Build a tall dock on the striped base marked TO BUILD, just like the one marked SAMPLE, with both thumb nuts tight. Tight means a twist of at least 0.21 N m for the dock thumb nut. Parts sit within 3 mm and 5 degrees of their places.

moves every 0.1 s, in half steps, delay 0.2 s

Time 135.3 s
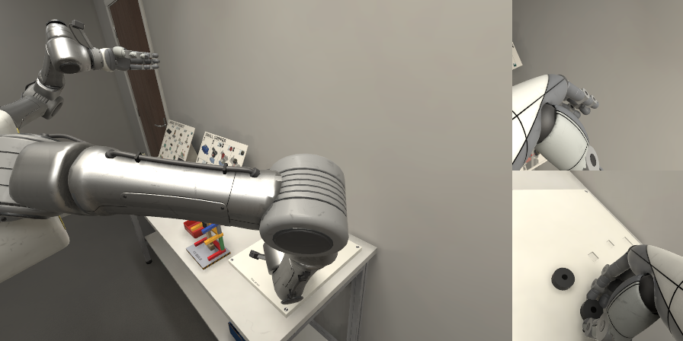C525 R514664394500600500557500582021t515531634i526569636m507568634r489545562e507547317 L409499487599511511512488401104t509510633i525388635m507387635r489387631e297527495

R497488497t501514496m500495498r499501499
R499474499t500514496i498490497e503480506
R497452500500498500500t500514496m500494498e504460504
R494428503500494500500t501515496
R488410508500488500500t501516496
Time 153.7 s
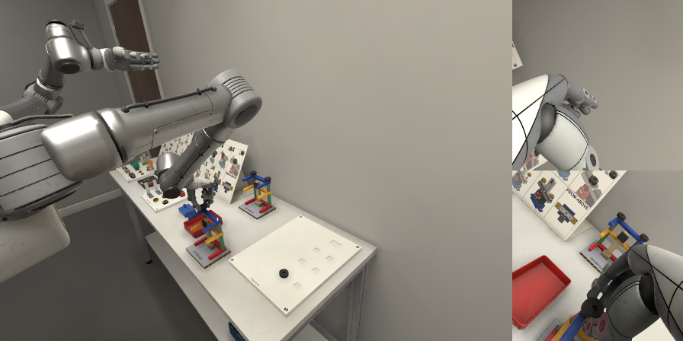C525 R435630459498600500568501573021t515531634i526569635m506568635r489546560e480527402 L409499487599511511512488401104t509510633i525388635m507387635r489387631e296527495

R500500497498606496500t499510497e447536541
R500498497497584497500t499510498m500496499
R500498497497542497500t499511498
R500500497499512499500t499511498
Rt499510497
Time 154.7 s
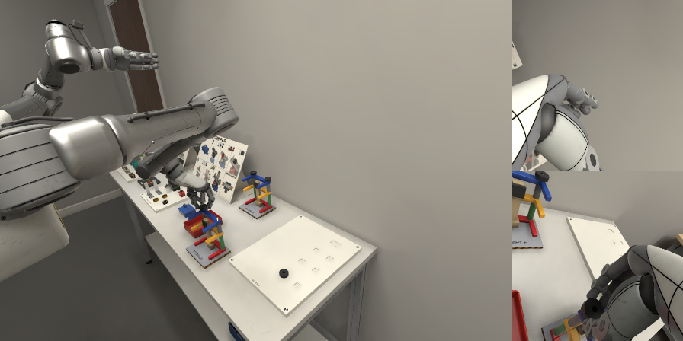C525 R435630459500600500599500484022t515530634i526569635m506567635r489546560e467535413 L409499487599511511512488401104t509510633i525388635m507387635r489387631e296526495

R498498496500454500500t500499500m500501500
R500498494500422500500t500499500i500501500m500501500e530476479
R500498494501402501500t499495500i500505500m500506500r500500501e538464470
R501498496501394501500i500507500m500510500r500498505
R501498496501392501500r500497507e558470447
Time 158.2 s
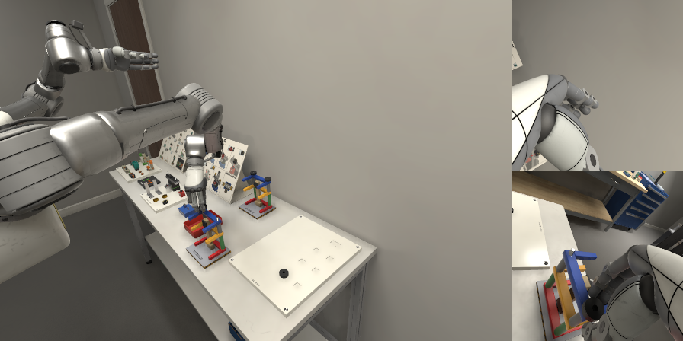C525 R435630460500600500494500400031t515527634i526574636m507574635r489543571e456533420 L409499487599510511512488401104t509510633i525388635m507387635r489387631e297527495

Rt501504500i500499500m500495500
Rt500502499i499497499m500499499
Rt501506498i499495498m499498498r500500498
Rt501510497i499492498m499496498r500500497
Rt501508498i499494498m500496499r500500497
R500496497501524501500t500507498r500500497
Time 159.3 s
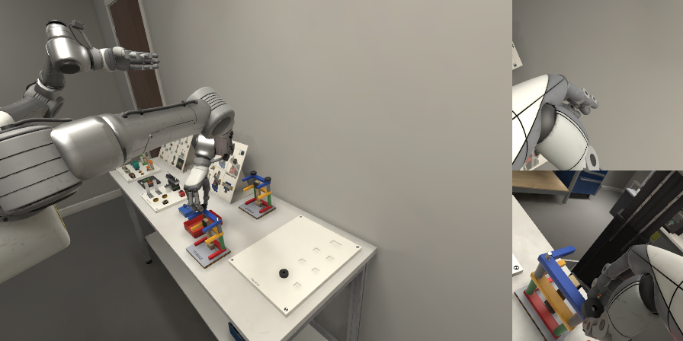C525 R435630460501600499446500416022t515531634i526570635m507569635r489543565e464536416 L409499487599511511512488401104t509510633i525388635m506387635r489387631e297527495

R501496496501612501500t500511497r500501497
R501496496501610501500t500511497
R500496494503610503500t500511497r500501498
R501498496503610503500t500511497r500502499
R501498496503610500500t500511497m499497499
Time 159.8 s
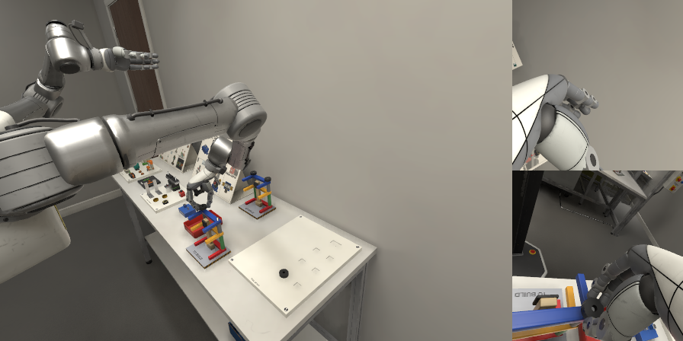C525 R435630460501600499400501501021t515532634i526570635m507569635r489545561e484533399 L409499487599511511512488401104t509510633i525388635m507387635r489387631e296527495

R501498496503608500500t500511497
R500498494503604500500t500511497
R498498496503602500500t500510497
R497498497503600500500t500510497e464458537
R497498497503602500500t500511497e473490533
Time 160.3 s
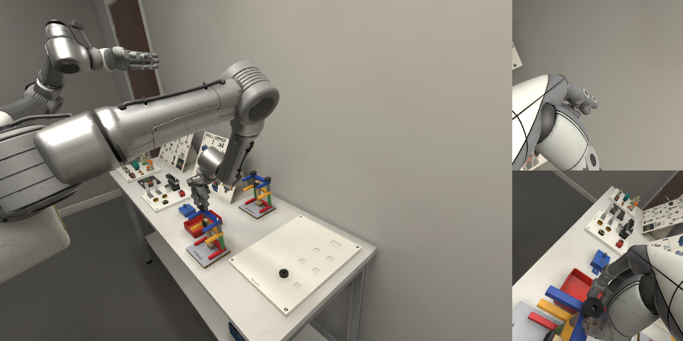C525 R435630459500600499445501584021t515532634i526570635m506569635r489547560e491522389 L409499487599510511512488401104t509510633i525388635m506387635r489387631e296527495

R498498496501604499500t500512497i499494499e487532523
R497498495498608496500t500512497i499495499m500499500e481546534
R495498493498610496500t500513497
R496498496498610496500t500513497e441528565
R494498497498610496500t500512497m500498499
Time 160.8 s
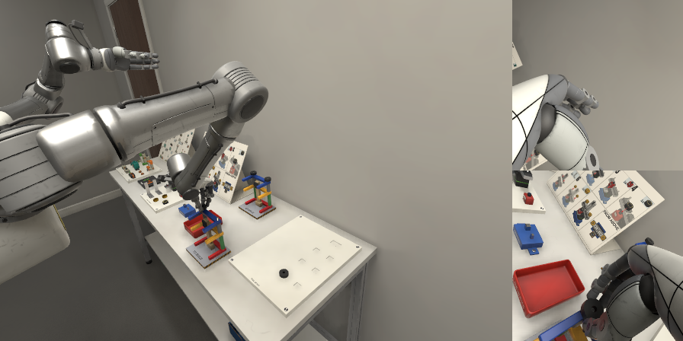C525 R435630459498600500537501593021t515531634i526569636m506568635r489547560e485522396 L409499487599511511512488401104t509510633i525388635m507387635r489387631e297527495

R494498500498610496500t500512497e434528562
R497498500498608496500t500512496
R499498501498608496500t500511497e444536544
R499498501499586499500t500512497
R497498500499544499500t500512497
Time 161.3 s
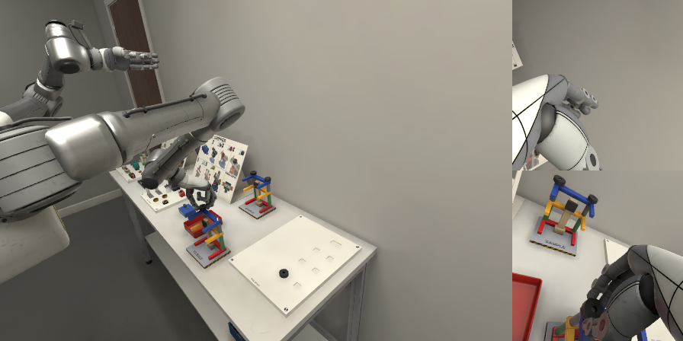C525 R435630459499600500598501519022t515531634i526569635m506568635r489547560e471530410 L409499487599510511512488401104t509510633i525388635m507387635r489387631e297527495

Rt500512497
Rt499511497
Rt499512497
R500498497500500500500t499512497
Rt499512497
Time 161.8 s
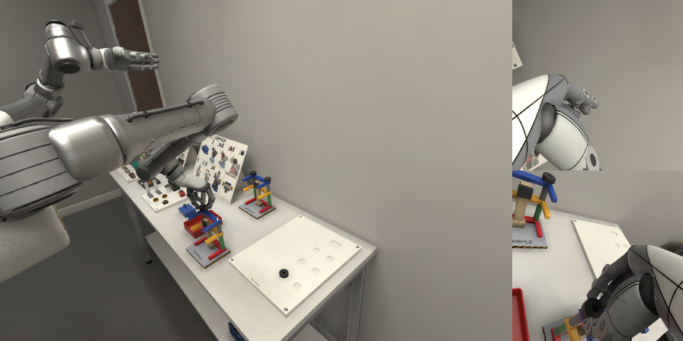C525 R435630459500600500599500489021t515531634i526569636m506568635r489547560e467534414 L409499487599511511512488401104t509510633i525388635m507387635r489387631e297527495

Rt499511497i499493498
Rt499511497
R500498497t499511497
Rt499511497
Rt499511497
Rt499511497
Rt499508498i499495499m500499500
R500498500500498500500t500502500i500499500
R501498501500492500500t500499500i500501500m500501500
R500498500500482500500
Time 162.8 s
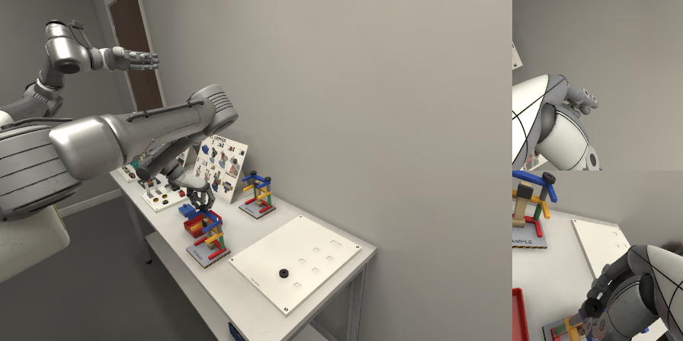C525 R435630459500600500599500489022t515531634i526569636m506568635r489547560e467534414 L409499487599511511512488401104t509510633i525388635m506387635r489387631e297527495

R499498499500466500500t500499500i500501500m500501500
R500498497501434501500i500501500m500501500
R501498496501408501500t500497500i500503500m500503500e537468471
R501498493501396501500t499495500i500506500m500506500r500498504
R501498493501394501500t499495500m500506500r500499505e555470450
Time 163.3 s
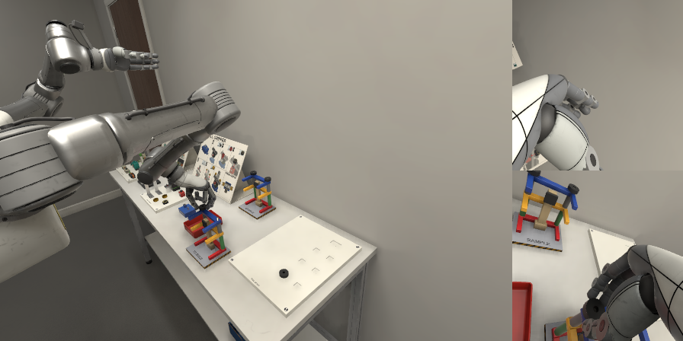C525 R435630460500600499599500517026t515529634i526571636m506571635r489547560e469532412 L409499487599510511512488401104t509510633i525388635m506387635r489387631e297527495

R503500494501394501500t500497500r500499506
R504500496501394501500m501501500r500499506e558480439
R503500497500392503500
R503498497500392503500r500498504e549484439
R504498496500394503500
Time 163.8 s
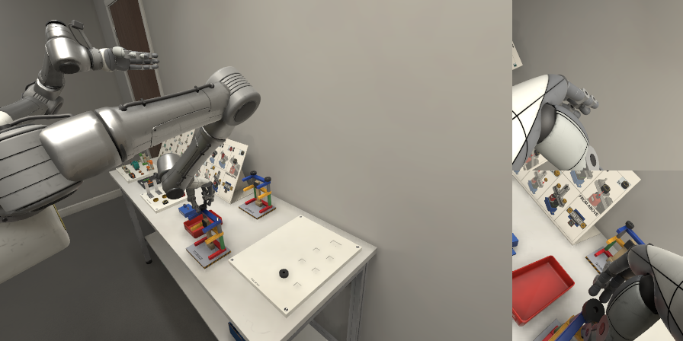C525 R435630459501600500543500590037t514524634i526577636m506577635r489545567e482524400 L409499487599511511512488401104t509510633i525388635m506387635r489387631e297527495

R504498496500394503500
R503498497499394504500
R504498498499394504500
R503498500499392504500
R500498500500392503500e480532531
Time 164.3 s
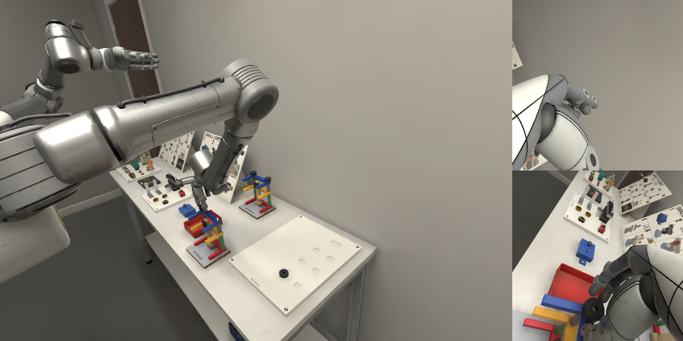C525 R435630459502600500449501586037t514524634i526577636m507577635r489543571e491521389 L409499487599511511512488401104t509510633i525388635m506387635r489387631e296527495

R500498500499394501500
R500498500497394500500
R499496501497394500500
R497498500497394500500
R497498500497394500500
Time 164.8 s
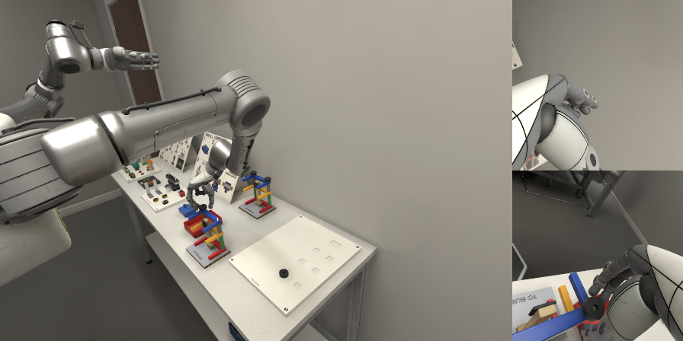C525 R436630459501600501400501505037t514524634i526577636m507577635r489543571e484527398 L409499487599511511512488401104t509510633i525388635m507387635r489387631e297527495

R497496500497394500500
R497496500499394499500e418530561
R497498497500394497500
R498500496500394497500
R497500497499404499500e439510534 Le501506501
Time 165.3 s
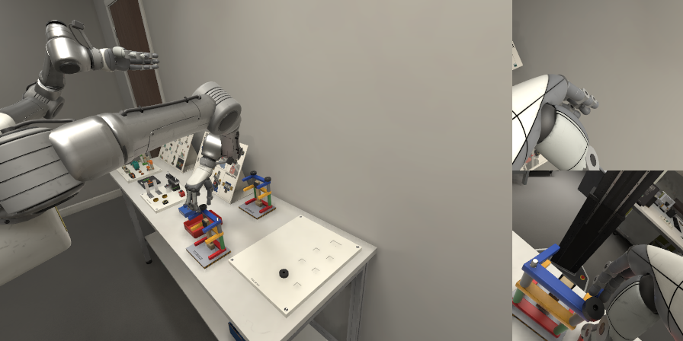C525 R435630460499600501439500421037t514524634i526577636m507577635r489543571e466533414 L409499487599511511512488401104t509510633i525388635m507387635r489387631e297527495

R499498499497440497500
hold
hold
hold
hold
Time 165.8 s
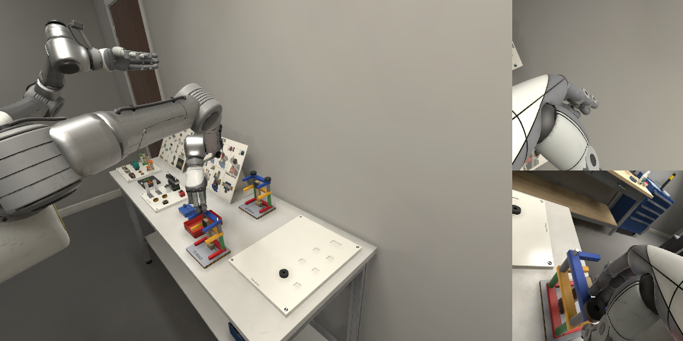C525 R435630460500600500500500400037t514524634i526577636m507577635r489543571e455533420 L408499487599510511512488401104t509510633i525388635m506387635r489387631e297527495

hold
R496498496
R496498496
R497498497
hold
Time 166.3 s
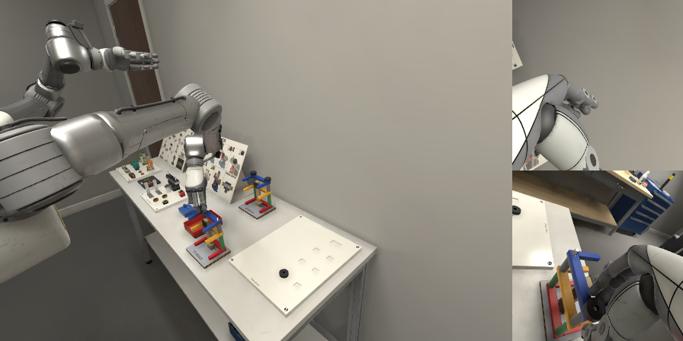C525 R435630460500600499500499400037t514524634i526577636m507577635r489543571e455533420 L409499487599510511512488401104t509510633i525388635m507387635r489387631e297527495

hold
Rt500501500i500498500
Rt501504500i500495499m500497500
R501498496t501505500i500493499m500495500
Rt501505500i500494500
R501496496t501504500i500499500m500495500
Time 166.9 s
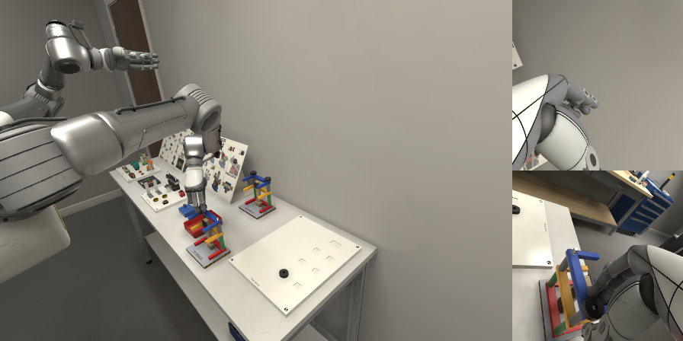C525 R435630460500600499500499400032t515526634i526574635m507576635r489543571e455533420 L409499487599510511512488401104t509510633i525388635m507387635r489387631e297527495

Rt501504500i499501500m500495500
Rt501504500m500495500
Rt500499500i500499500m500499500
Rt500503499i500497500m500498499
Rt500508498i500495499m499496498r500500497
Rt501510498i499495499m499495498
R500500497501528501500t500508498r500500497
